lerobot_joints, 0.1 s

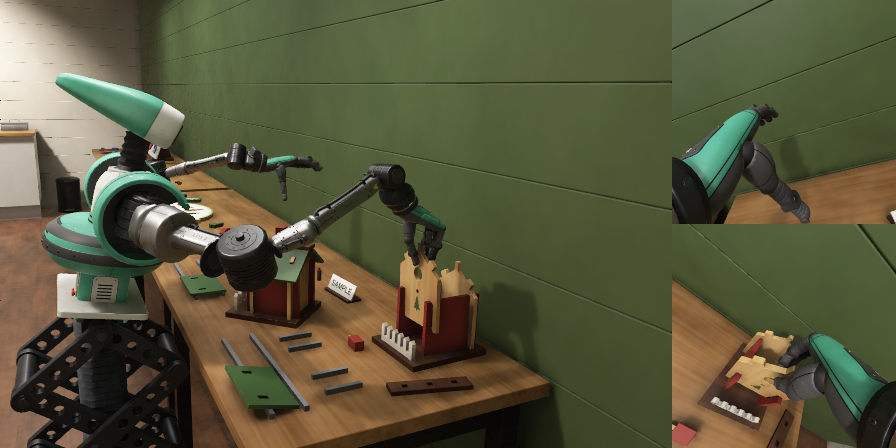R joints 83 64 -47 82 72 -77 9, 618 -423 218, 2 1 -100, 100 4 2, 5, tips 15 37 124, 23 56 126, 6 57 125, -11 43 56, -22 42 51. L joints 89 70 -64 125 37 -55 78, 593 194 290, 57 -29 -77, -82 -16 -55, 96, tips 15 30 113, 21 -122 113, 4 -124 114, -13 -124 110, -29 -119 90. Torso joints 193. Base. Camera -79 -1439 576, 42 88 -23, 90 -43 2
{"right_j1.pos": 82.5, "right_j2.pos": 64.3, "right_j3.pos": -46.8, "right_j4.pos": 81.6, "right_j5.pos": 71.8, "right_j6.pos": -76.7, "right_j7.pos": 8.9, "right_grip.pos": 5, "right_thumb_x.pos": 15.1, "right_thumb_y.pos": 36.7, "right_thumb_z.pos": 124.2, "right_index_x.pos": 23.3, "right_index_y.pos": 56.3, "right_index_z.pos": 125.5, "right_middle_x.pos": 6.0, "right_middle_y.pos": 56.6, "right_middle_z.pos": 125.0, "right_ring_x.pos": -10.5, "right_ring_y.pos": 43.2, "right_ring_z.pos": 55.8, "right_little_x.pos": -22.0, "right_little_y.pos": 41.7, "right_little_z.pos": 51.3, "left_j1.pos": 88.6, "left_j2.pos": 70.4, "left_j3.pos": -63.6, "left_j4.pos": 124.9, "left_j5.pos": 37.4, "left_j6.pos": -55.1, "left_j7.pos": 78.4, "left_grip.pos": 100, "left_thumb_x.pos": 14.7, "left_thumb_y.pos": 29.8, "left_thumb_z.pos": 112.8, "left_index_x.pos": 21.4, "left_index_y.pos": -122.4, "left_index_z.pos": 112.9, "left_middle_x.pos": 4.4, "left_middle_y.pos": -124.0, "left_middle_z.pos": 114.2, "left_ring_x.pos": -12.6, "left_ring_y.pos": -123.8, "left_ring_z.pos": 110.3, "left_little_x.pos": -29.0, "left_little_y.pos": -119.4, "left_little_z.pos": 90.0, "t1.pos": 192.8, "forward.pos": 0.0, "left.pos": 0.0, "turn_left.pos": 0.0}

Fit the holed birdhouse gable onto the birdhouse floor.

{"right_j1.pos": 81.5, "right_j2.pos": 64.6, "right_j3.pos": -46.9, "right_j4.pos": 81.9, "right_j5.pos": 71.8, "right_j6.pos": -75.7, "right_j7.pos": 8.9, "right_grip.pos": 0, "right_thumb_x.pos": 17.5, "right_thumb_y.pos": 55.7, "right_thumb_z.pos": 117.3, "right_index_x.pos": 21.7, "right_index_y.pos": 44.9, "right_index_z.pos": 121.8, "right_middle_x.pos": 5.6, "right_middle_y.pos": 49.4, "right_middle_z.pos": 121.8, "right_ring_x.pos": -10.8, "right_ring_y.pos": 43.6, "right_ring_z.pos": 55.5, "right_little_x.pos": -21.3, "right_little_y.pos": 40.8, "right_little_z.pos": 52.0, "left_j1.pos": 88.6, "left_j2.pos": 70.4, "left_j3.pos": -63.6, "left_j4.pos": 124.9, "left_j5.pos": 37.4, "left_j6.pos": -55.1, "left_j7.pos": 78.4, "left_grip.pos": 100, "left_thumb_x.pos": 14.6, "left_thumb_y.pos": 30.1, "left_thumb_z.pos": 112.4, "left_index_x.pos": 21.3, "left_index_y.pos": -122.4, "left_index_z.pos": 112.9, "left_middle_x.pos": 4.5, "left_middle_y.pos": -123.8, "left_middle_z.pos": 114.2, "left_ring_x.pos": -12.7, "left_ring_y.pos": -123.7, "left_ring_z.pos": 110.3, "left_little_x.pos": -29.1, "left_little_y.pos": -119.5, "left_little_z.pos": 90.3, "t1.pos": 192.9, "forward.pos": 0.0, "left.pos": 0.0, "turn_left.pos": 0.0}
